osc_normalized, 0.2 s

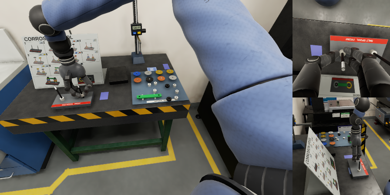R 754 85 61, 0 0 -100, 24 97 0, 7, tips 0 -16 176, 15 15 178, -15 12 178. Base. Camera 134 -34 531, 67 -27 -69, -38 -93 0

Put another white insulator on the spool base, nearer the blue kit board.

[0.001, 0.005, -0.072, 0.000, 0.000, 0.000, 1.00, 0.000, -0.011, 0.002, 0.000, 0.000, 0.000, 0.000, 0.006, -0.001, 0.000, 0.000, 0.000]
